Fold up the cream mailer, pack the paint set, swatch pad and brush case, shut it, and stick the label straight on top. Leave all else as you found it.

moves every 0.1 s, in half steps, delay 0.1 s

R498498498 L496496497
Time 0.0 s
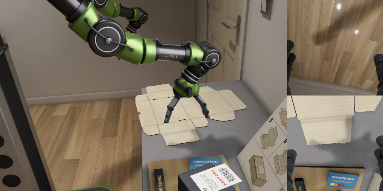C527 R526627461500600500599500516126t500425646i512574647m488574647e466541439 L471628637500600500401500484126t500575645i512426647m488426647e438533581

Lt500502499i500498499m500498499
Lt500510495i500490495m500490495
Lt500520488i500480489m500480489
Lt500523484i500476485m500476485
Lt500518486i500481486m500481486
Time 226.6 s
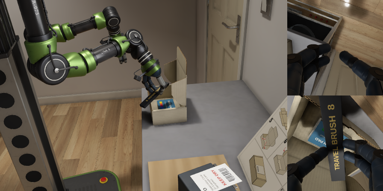C527 R503623509514598516427500568023t500480645i512520646m488520646e417565453 L462615587516598486478517596014t500516646i512485647m488484647e373563557

R530502529471460505500
R531502528472460506500
R525502525475468504500
hold
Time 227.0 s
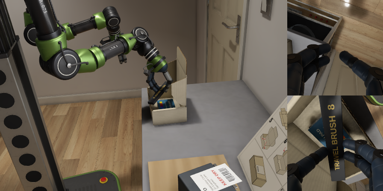C527 R508624514509600502413507549023t500480645i512520646m488520646e425565460 L462615587516598486478517596014t500516646i512485647m488484647e373563557

R506498506494490501500
hold
R499498498
R499498498500500500500
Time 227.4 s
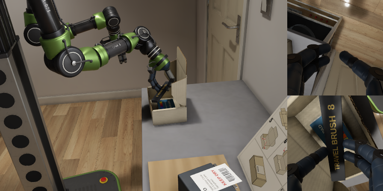C527 R509624515508600498410508543023t500480645i512520646m488520646e427564463 L462615587516598486478517596014t500516646i512485647m488484647e373563557

R499502498
R502520504500500504500
R505540509499498507500
R507556510500498512500
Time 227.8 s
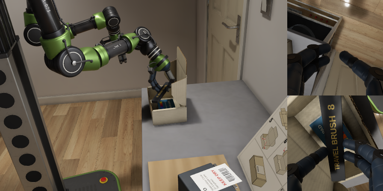C527 R509625515507600498410507543023t500480645i512520646m488520646e428564463 L462614587516598486478517596014t500516646i512485647m488484647e373563557

R507564508499498514500
R503562505500498512500
R501558502499500510500
R498546501501500506500
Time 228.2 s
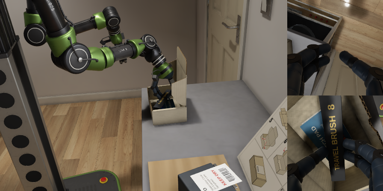C527 R510635517500600497409501542023t500480645i512520646m488520646e432563467 L462615587516598486478517596014t500516646i512485647m488484647e373563557

R499532498
R499518498
R499508498
hold
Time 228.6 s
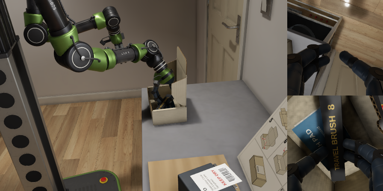C527 R510641517498600498409499542023t500480645i512520646m488520646e434563469 L462615587516598486478517596014t500516646i512485647m488484647e373563557

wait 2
Rt500505498i500496499m500495498
Rt500500501i500499500m500499500
Rt500498500i500501500m500501500
Rt500497500i500503500m500503500
Rt500496500i500504500m500504500
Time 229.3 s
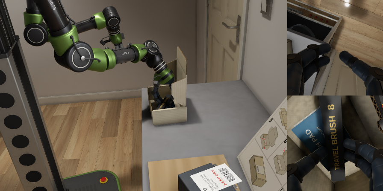C527 R510641517498600498409499542025t500479645i512522646m488522646e434563469 L462614587516598486478517596014t500516646i512485647m488484647e373563557

Rt500491500i500508500m500508500
Rt500490500i500506500
Rt500490500
Rt500493500
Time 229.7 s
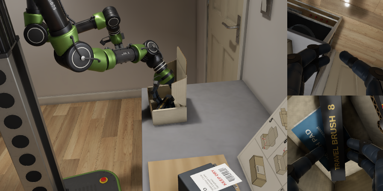C527 R510641517498600498409499542040t500472645i512528646m488528646e434563469 L462615587516598486478517596014t500516646i512485647m488484647e373563557

hold
R497488499499500498500t500499500
R497466499499500494500t500504500i500497500m500497500
R497444499500500491500t500510499i500493499m500493499
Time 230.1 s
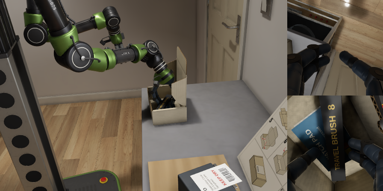C527 R510641517498600498409499542047t500465645i512529646m488530646e434563469 L462615587516598486478517596014t500516646i512485647m488484647e373563557

R497432499500500488500t500514497i500490498m500490498
R492436489504506491500t500499501i500503501m500503501
R477452469510518497500m500506501
R467464452518530504500i500507501
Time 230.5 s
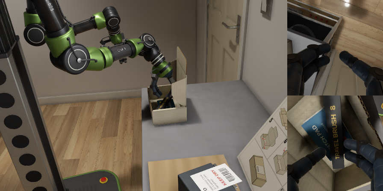C527 R510632517503600498409504542030t500476644i512523645m488523645e431564466 L462615587516598486478517596014t500516646i512485647m488484647e373563557

R460474442522536506500m500503500
R458478439523540508500
R458480436523540508500
R463482436522540511500
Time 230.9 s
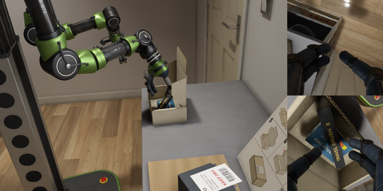C527 R505626509502600508418497558044t500469646i512530647m488530646e424565459 L462615587516598486478517596014t500516646i512485647m488484647e373563557

R468484433522540511500
R474486432522540511500
R482488430523540508500
R489492426523540508500
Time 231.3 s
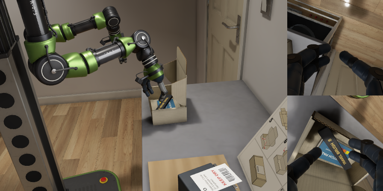C527 R499624499499598521434484573044t500469646i512530646m488530646e416565453 L462614587516598486478517596014t500516646i512485647m488484647e373563557

R495494423523540508500
R499496423523540508500
R501498422521540509500
R501498422521540509500
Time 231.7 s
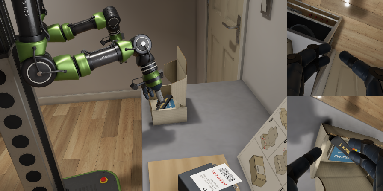C527 R498623487501594534453471583044t500469646i512530646m488530646e409565451 L462614587516598486478517596014t500516646i512485647m488484647e373563557

R501500422521540509500
R501500422523540508500
R501500422523540508500
R501498436517532507500
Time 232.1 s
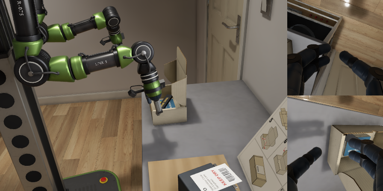C527 R499623475505589545474458587044t500469646i512530646m488530646e406564453 L462614587516598486478517596014t500516646i512485647m488484647e373563557

R500498459511520503500
hold
R499500494500504500500
hold
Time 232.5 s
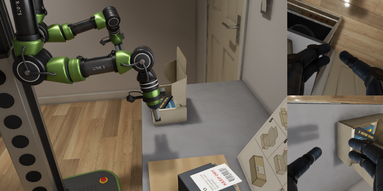C527 R499622467509586551487450586044t500469646i512530646m488530646e406564455 L462614587516598486478517596014t500516646i512485647m488484647e373563557

hold
B500499499
B500491490
B501476475
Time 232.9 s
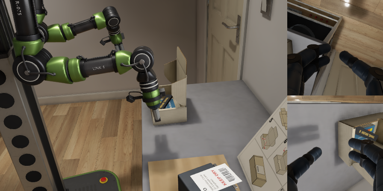C527 R499622466510586550488451586044t500469646i512530646m488530646e405564455 L462614587516598486478517596014t500516646i512485647m488484647e373563557

B501462460
B501455453
B501457455
B501467467
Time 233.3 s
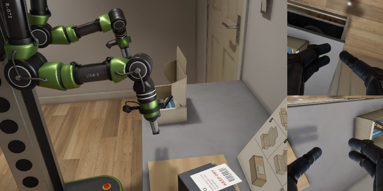C527 R498622443515586549497451587044t500469646i512530646m488530646e404564440 L473615566515598484488517598014t500516646i512485647m488484647e381563545

B500484483
hold
hold
hold
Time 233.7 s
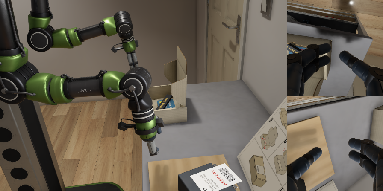C527 R496623425518585549502450587044t500469646i512530646m488530646e402564431 L479614550514598485494516598014t500516646i512485647m488484647e386563536

hold
hold
hold
hold
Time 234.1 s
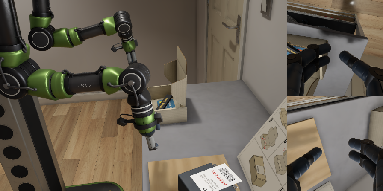C527 R496622428518586548502451587044t500469646i512530646m488530646e402564431 L479615553514598484494517598014t500516646i512485647m488484647e386563537

hold
hold
hold
hold
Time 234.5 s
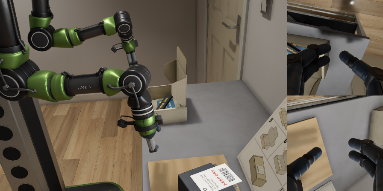C527 R496623427518586548502451587044t500469646i512530646m488530646e402564431 L479614552514598484494517598014t500516646i512485647m488484647e386563537

hold
E501500
E515502
E542505
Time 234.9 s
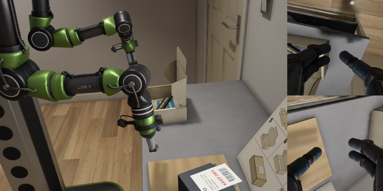C527 R496623427518586548502451587044t500469646i512530646m488530646e402564431 L479614552514598484494517598014t500516646i512485647m488484647e386563537

E576508
E608511
E630513
E637514
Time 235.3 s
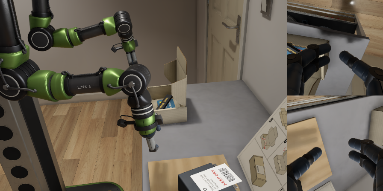C527 R496623427518586548502451587044t500469646i512530646m488530646e402564431 L479614552514598484494517598014t500516646i512485647m488484647e386563537

E628513
E605511
E569507
hold
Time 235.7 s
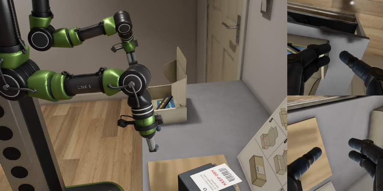C527 R496623427518586548502451587044t500469646i512530646m488530646e402564431 L479614552514598484494517598014t500516646i512485647m488484647e386563537

hold
hold
hold
hold
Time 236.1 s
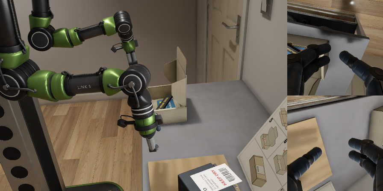C527 R496623427518586548502451587044t500469646i512530646m488530646e402564431 L479614552514598484494517598014t500516646i512485647m488484647e386563537

hold
R496498538494486498500 L517508505487500501500t500502500i500499500m500499500
R492496575486474496500 L535518509472502503500t500510500i500491500m500491500
R490496607481462495500 L552524516462502504500t500518500i500482500m500483500
R489496617479460492500 L557526518458504503500
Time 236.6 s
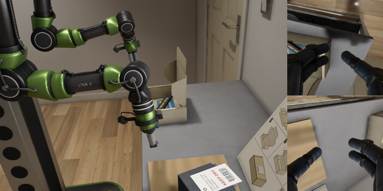C527 R496622434514588546495454589044t500469646i512530646m488530646e401564430 L482616553513596476494525597024t500522646i512480647m488480647e389563537

R489496619479458492500 L559526520456504503500i500490500m500490500
R489496619481458493500 L557528518456504503500
R489494619481458493500 L557526518456502503500
R487496619481458493500 L556526515456502503500
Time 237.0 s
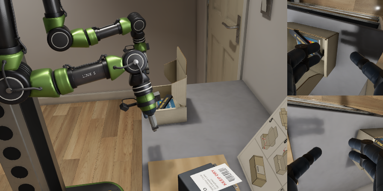C527 R494622453508592537472466590044t500469646i512530646m488530646e401564425 L491621555510587452495548588049t500534646i512467647m488467647e403565538

R487496619479458494500 L557526518458502503500
R489496619479458494500 L557528518458502503500
R491496620481458495500 L557528518458502503500
R492496620481458495500 L554526515460502502500
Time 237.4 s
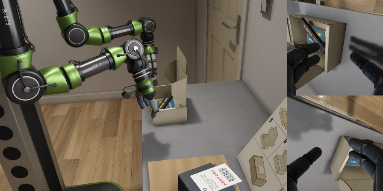C527 R493622470504596528453477585044t500469646i512530646m488530646e408565424 L500625557508575435495566575050t500534646i512467647m488467647e418564544

R499498620481456493500 L539518510471502500500
R503498621481456493500 L519508505
R508500618481458495500
R512500615481458495500
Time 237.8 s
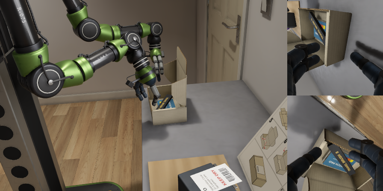C527 R493622489502598518433488574044t500469646i512530646m488530646e418565431 L507628559506562422495579562050t500534646i512467647m488467647e430561551

R525502606479458494500
R542504598481458493500 L499498498500500500500
R564506584481458493500
R579512569481460495500
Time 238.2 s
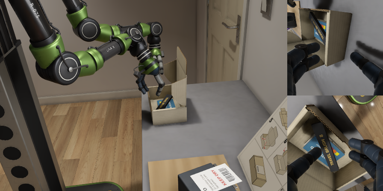C527 R498622509502600505416499554044t500469646i512530646m488530646e428563445 L507628559506562422495579562050t500534646i512467647m488467647e430561551

R570532548486470498500
R551550526493484504500
R527546509
hold
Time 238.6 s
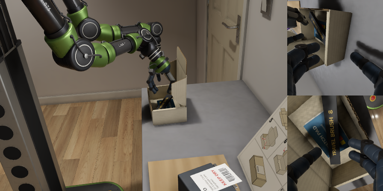C527 R508628516502600497409503540044t500469646i512530646m488530646e438558457 L507628559506562421495579561050t500534646i512467647m488467647e430561551

hold
hold
hold
hold
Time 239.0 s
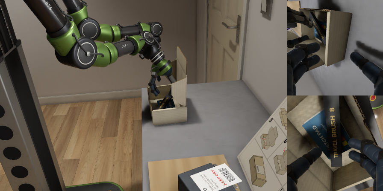C527 R509630517501600498408502540044t500469646i512530646m488530646e440557459 L507628559506562421495579561050t500534646i512467647m488467647e430561551

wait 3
L499498498
hold
hold
R501526496499502504500
R503550497500504506500
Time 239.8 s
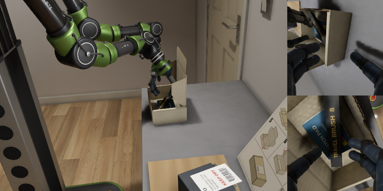C527 R509630517501600498409502540044t500469646i512530646m488530646e439557459 L507628559506562421495579561050t500534646i512467647m488467647e430561551

R503560497 L499498498
R502552499501502504500
R501532498
R499516498
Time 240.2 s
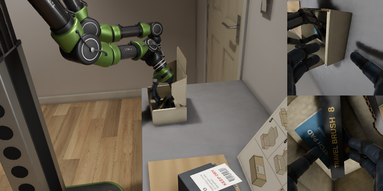C527 R510639516498600497409499542044t500469646i512530646m488530646e443555462 L507628559506562421495579561050t500534646i512467647m488467647e430561551

hold
hold
hold
Rt500505500i500496500m500496500
Rt500512500i500488500m500488500
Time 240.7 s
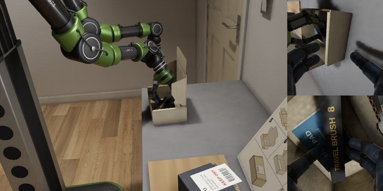C527 R510641516498600498409499542044t500469646i512530646m488530646e443554463 L507628558506562421495579561050t500534646i512467647m488467647e430561551

Rt500512500m500488500
Rt500511500i500489500m500489500
Rt500504498i500498499m500498499
Rt500508497i500495498m500496498
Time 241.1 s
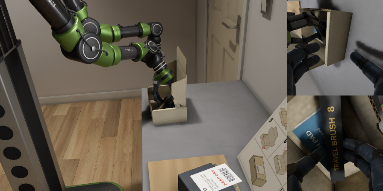C527 R510641516498600498409499542025t500478646i512520647m488520647e443554463 L507628559506562421495579561050t500534646i512467647m488467647e430561551

Rt500513494i500492496m500492496
Ri500491497m500491497
Rt500512496i500490497m500490497
hold
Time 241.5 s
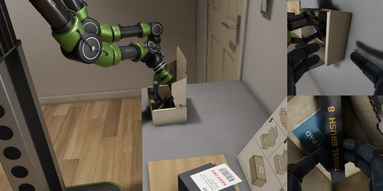C527 R510641516498600498409499542023t500481645i512521646m488520646e443554463 L507628559506562421495579561050t500534646i512467647m488467647e430561551

hold
hold
hold
R498494499500496500500
R500492500500492500500
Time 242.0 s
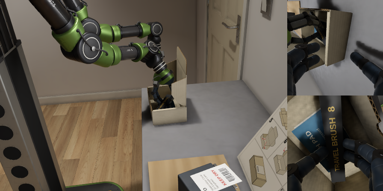C527 R510641516498600498409499542023t500480645i512520646m488520646e443554463 L507628559506562421495579561050t500534646i512467647m488467647e430561551

R499492502500484500500
R501496502500478500500
R499502502500478500500
R500504500500482500500
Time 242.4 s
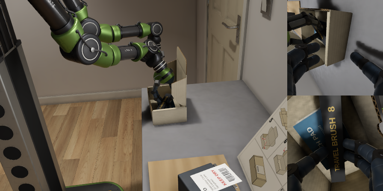C527 R510640517498600497406499534023t500480645i512520646m488520646e443555462 L507628559506562421495579561050t500534646i512467647m488467647e430561551

R500504500
hold
hold
hold
